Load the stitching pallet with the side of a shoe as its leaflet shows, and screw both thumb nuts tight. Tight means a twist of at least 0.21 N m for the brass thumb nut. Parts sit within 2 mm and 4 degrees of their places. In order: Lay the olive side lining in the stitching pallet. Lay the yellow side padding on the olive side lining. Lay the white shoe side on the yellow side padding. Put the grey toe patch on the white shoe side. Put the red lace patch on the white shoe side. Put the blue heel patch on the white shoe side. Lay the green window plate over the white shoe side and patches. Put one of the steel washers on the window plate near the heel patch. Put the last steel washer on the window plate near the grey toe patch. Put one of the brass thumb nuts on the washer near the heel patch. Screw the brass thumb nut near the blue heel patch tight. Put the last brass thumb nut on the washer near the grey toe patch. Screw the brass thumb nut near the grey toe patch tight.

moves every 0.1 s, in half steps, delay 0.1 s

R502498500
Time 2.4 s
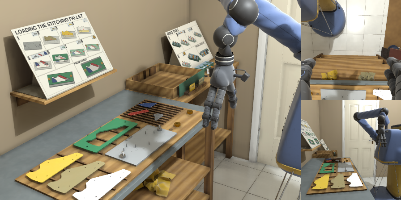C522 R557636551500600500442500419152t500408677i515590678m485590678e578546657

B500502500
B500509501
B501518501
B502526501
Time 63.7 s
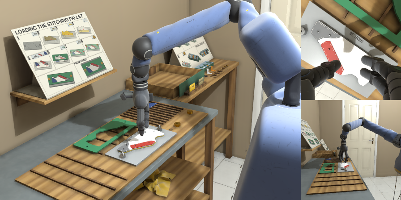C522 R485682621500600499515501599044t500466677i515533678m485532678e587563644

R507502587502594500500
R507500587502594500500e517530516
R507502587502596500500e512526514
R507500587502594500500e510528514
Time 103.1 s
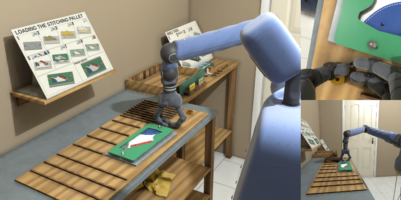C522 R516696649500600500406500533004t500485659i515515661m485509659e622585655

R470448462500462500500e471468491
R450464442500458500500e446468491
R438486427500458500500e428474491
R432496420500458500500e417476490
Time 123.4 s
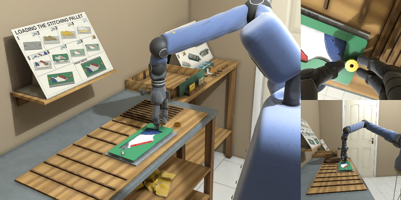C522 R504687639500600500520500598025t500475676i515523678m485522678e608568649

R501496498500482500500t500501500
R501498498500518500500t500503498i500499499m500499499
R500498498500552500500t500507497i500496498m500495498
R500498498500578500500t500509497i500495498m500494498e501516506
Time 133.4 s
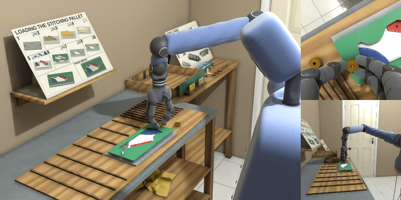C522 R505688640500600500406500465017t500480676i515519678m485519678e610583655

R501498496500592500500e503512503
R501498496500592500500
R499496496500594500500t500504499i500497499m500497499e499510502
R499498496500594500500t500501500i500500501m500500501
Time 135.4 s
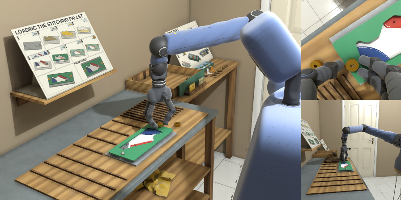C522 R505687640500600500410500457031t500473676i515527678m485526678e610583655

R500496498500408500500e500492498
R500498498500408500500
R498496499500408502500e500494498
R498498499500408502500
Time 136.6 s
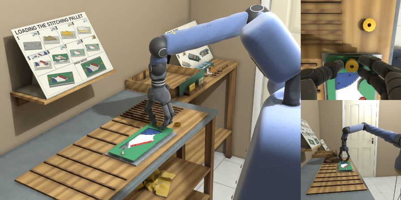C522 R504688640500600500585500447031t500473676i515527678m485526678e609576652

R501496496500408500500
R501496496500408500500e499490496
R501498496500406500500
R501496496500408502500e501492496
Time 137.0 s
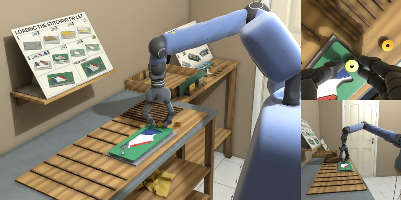C522 R504688640500600500599500516031t500473676i515527678m485526678e608573651

R501496496500408502500
R501496496500408500500e499490496
R503498497500408500500t500504500i500496500m500496500
R501496498500408500500e499490496
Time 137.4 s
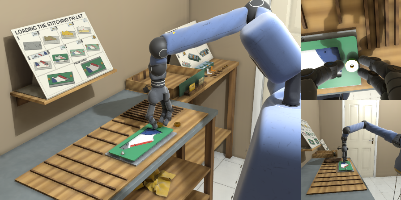C522 R504687639500600500564500577031t500473676i515527678m485526678e608570650

R501496498500408500500t500504500i500496500m500496500
R503496497500428500500t500504500i500496500m500496500
R503498497500452500500t500504500i500496500m500496500e501494498
R501496498500490500500t500499500i500496500m500496500
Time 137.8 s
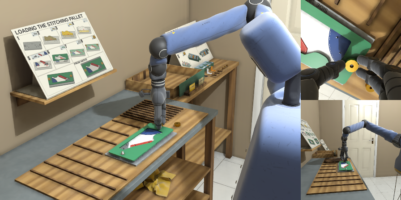C522 R504688639500600500504500600023t500477676i515522678m485522678e607568649

R499496496500526500500t500503499i500499500m500499500
R500498498500558500500t500508497i500497498m500496498
R500498498500582500500t500512496i500494498m500493497e502516508
R500496498500592500500i500494498
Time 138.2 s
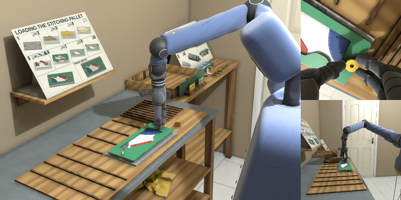C522 R504688639500600500519500598019t500478676i515520678m485520678e608569649

R500496500502594500500t500511496i500493498m500493498
R500496500502592500500m500492498e500516506
R500496500500592500500
R500496500500594500500m500493498e501516506
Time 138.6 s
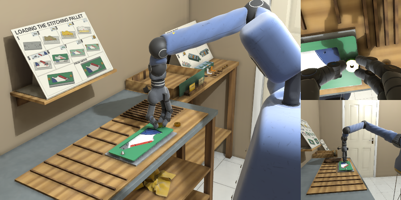C522 R504688639500600500578500563017t500479676i515519677m485519677e608571650

R500496500500594500500
R500496500500592500500
R500496500500592500500e499510504
R502496500502594500500t500509497i500494498m500494498
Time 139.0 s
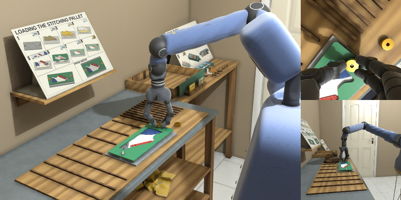C522 R503688640500600499600500496017t500479676i515519677m485519678e609575652

R502496500501592498500
R502496500500592500500
R502496500500594500500i500495498e503514505
R504496499500592500500
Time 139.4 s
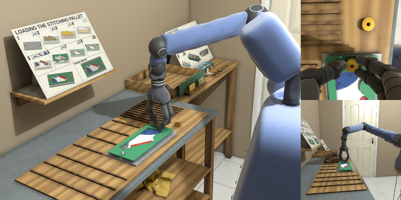C522 R504688640500600500573500431017t500479676i515519677m485519678e609578653

R501496498500592500500e501512504
R503496497500592500500
R503496497500592498500
R503496497500592498500e499512504
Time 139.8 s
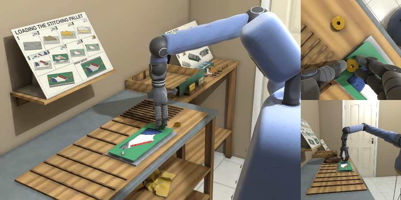C522 R504688640499600500510500401017t500479676i515519677m485519678e610580654

R503496497500592500500
R503496497502592500500e503510503
R501496496500592500500
R501496496500594500500e501512504
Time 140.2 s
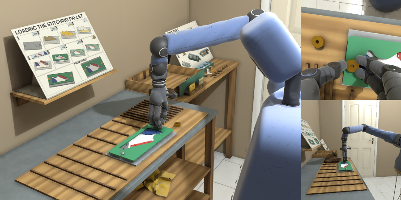C522 R505688640500600500443500418017t500480676i515520677m485520678e610582654

R501496496500592500500
R501496496500594498500e499512504
R501496496500594500500
R499496496500592500500e500508502
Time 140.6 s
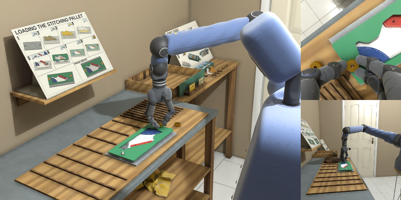C522 R505688640500600500403500476017t500480676i515520677m485520678e610584655

R499496496500592500500
R499496496500592500500t500505498i500496499m500495498
R499496496500592500500t500502500i500499500m500499500e501510504
R500496498500592500500t500499500i500501500m500501500
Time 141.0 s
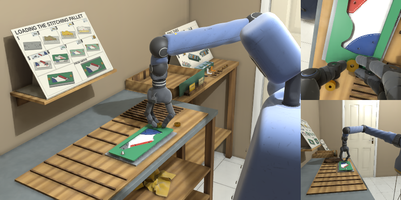C522 R505688639500600500411500545018t500479676i515520677m485519678e610586656

R500496498500564500500t500498500i500503500m500503500
R500496498500526500500t500497499i500504500m500504500
Rt500496499i500505500m500505500
R501498496500500500500t500495500i500505500m500504500
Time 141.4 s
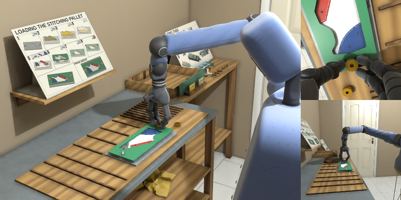C522 R504688639500600500441500581023t500476677i515522678m485522678e610587656

Rt500497500i500502500m500503500
R501496498500498500500i500501500
R501496498500472500500e502498500
R502496500500434500500
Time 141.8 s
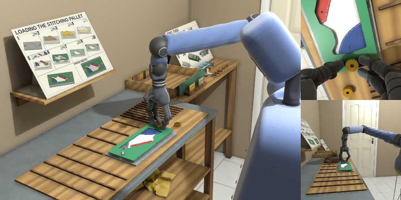C522 R504688639500600500441500580031t500472676i515526678m485526678e610587656

R500496500500410500500e504494499
R500496500500406500500
R501496498502406500500e500492498
R501498498500408502500
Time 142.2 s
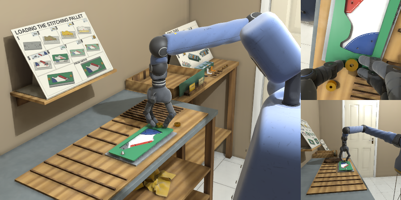C522 R505687640500600500405500532032t500472676i515526678m485526678e610585655

R500496500500406502500e504496499
R500498500500406500500
R500496498500408500500e497492497
R500496498500408500500
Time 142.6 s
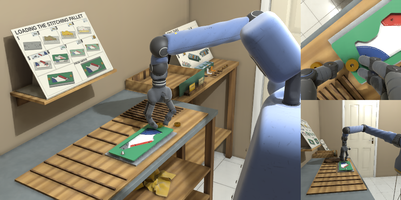C522 R505688640500600500408500462032t500472676i515526678m485526678e610584655

R500496498500406500500
R500498500500406500500e498494499
R498498500500408502500
R497496497500408502500e497492497
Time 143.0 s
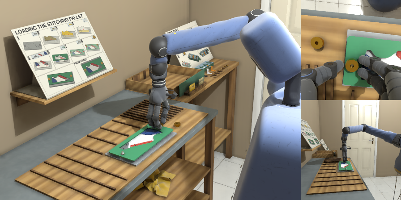C522 R505688640500600499456500410032t500472676i515526678m485526678e610582654

R499496496502408500500
R500496498502408501500e497492497
R500498498500406502500
R499496496500406500500e497492497
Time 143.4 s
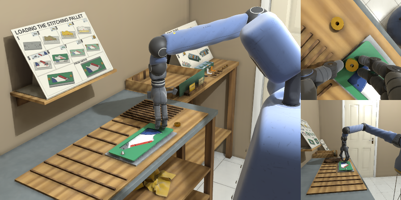C522 R504688640500600500525500403032t500472676i515526678m485526678e609579653

R499496496500406500500
R497496497500406500500e497490497
R499498496500408500500
R500496494500406500500e500492498
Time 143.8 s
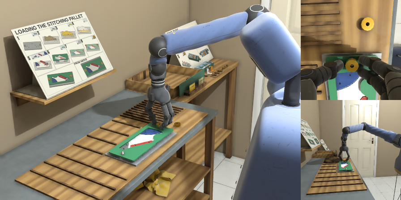C522 R504688640500600500583500444032t500472676i515526678m485526678e609576652

R500496494500406502500
R501496496500406502500e499490496
R501498498500408500500
R499496496500408500500e495490495
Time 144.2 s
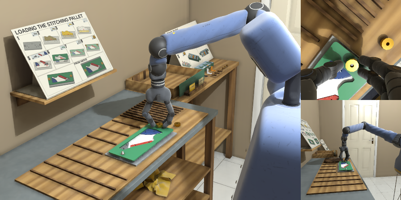C522 R504688640500600500599500513032t500472676i515526678m485526678e608574651

R501498496500408500500t500504500i500496500m500495500
R503496495500406502500e501490496
R501494498500408502500t500504500i500496500m500495500
R501496498500428500500t500504500i500496500m500495500
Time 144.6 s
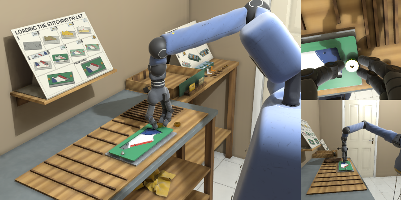C522 R504688639500600500566500575026t500475676i515524678m485523678e608571650

R501498496500452500500t500504500i500496500m500499500
R501498498500488500500t500499500i500496500
R500500498500526500500t500505498i500496499m500494498e500504502
R500500498500560500500t500513495i500491497m500488496
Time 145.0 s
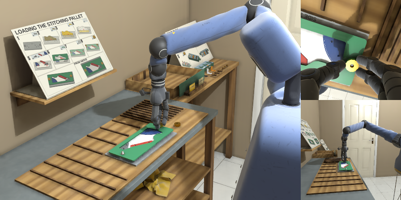C522 R504688639500600500536500593022t500477677i515521678m485521678e608570650

R500498498500584500500t500516494i500491496m500487495
R500498498500592500500t500516494i500489496m500486495e502518508
R500496500500594500500t500517493i500488495m500484494
R500496498502596500500t500518493e500516506
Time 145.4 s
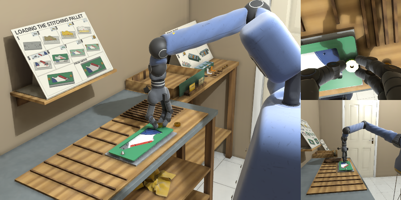C522 R504688639500600499580500560018t500479676i515519677m485520678e608572651

R500496500500594500500
R500496500500594500500e501516506
R502496500500596500500
R502496500500594500500e501514506
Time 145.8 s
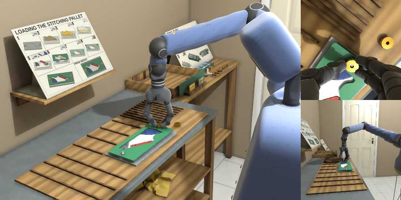C522 R503688640500600500600500491017t500479676i515518677m485520678e608575652

R502496500500594498500
R501496498500596498500
R501496498502594500500e503514505
R501496498502594500500
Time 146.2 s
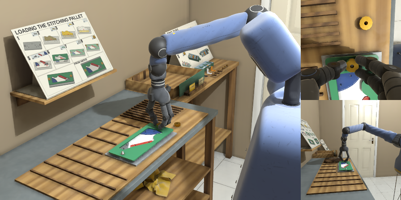C522 R504688640500600499568499427017t500479676i515518677m485520678e609578653

R501496498500594500500e503512503
R501496498500594500500
R503496497500594500500
R501496498500594500500e503512505
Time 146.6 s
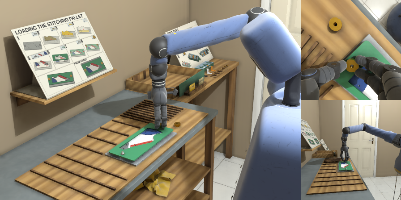C522 R504688640500600500502500400017t500480676i515518677m485520678e610580654

R501496498500596498500
R501496496500596498500
R501496496500594500500e503512503
R501496498500594500500
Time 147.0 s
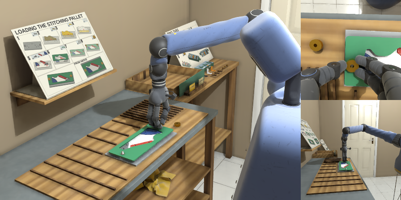C522 R505688640500600500435500424017t500480676i515518677m485519678e610583655

R501496498500580500500
R501494498500542500500
hold
hold
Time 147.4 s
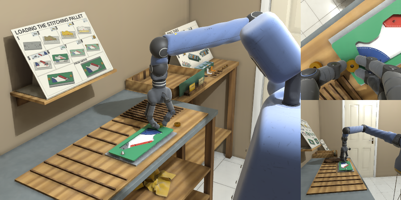C522 R505688640500600500405500469017t500480676i515518677m485519678e610585655

R500496498500540500500e500500500
R499496496500580500500
R501494496500570500500
R500496498500534500500
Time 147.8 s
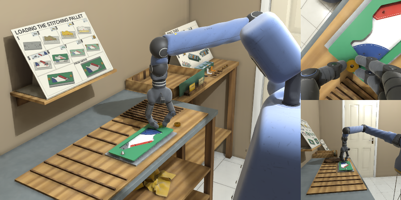C522 R505688640500600500400500498017t500480676i515518677m485519678e610585655

Rt500515494i500491497m500486495
Rt500517493i500489496m500485494
hold
R500494498500522500500
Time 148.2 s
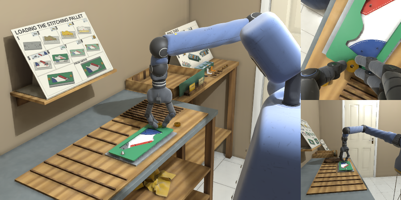C522 R505688640500600500401500513016t500480676i515518677m485519677e610586656

R500494498500560500500e500502500
R500496498502578500500
R501494498502552500500
R502496500500520500500
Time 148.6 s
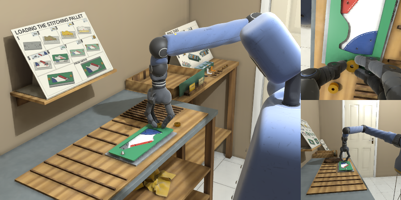C522 R504688639500600500414500551016t500480676i515517677m485519677e610586656

R502496500
hold
R502496500500506500500
R500494500500540500500
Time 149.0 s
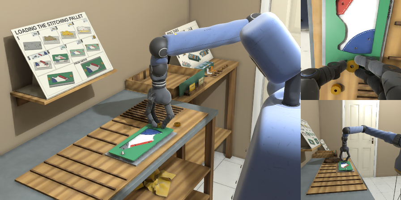C522 R504688639500600500416500555016t500480676i515517677m485519677e610586656

R500494498500578500500e499508502
R500496498502570500500
R502496500502534500500i500492497
hold
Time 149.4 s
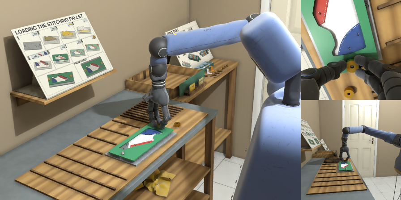C522 R504688639500600500445500584016t500480676i515516676m485520677e610587656

hold
R502494500500496500500t500512495i500494498m500488496e501492498
R502494500500492500500t500504499i500498499m500497499e501486496
R502494500500494500500t500499500i500501500m500501500e501492498
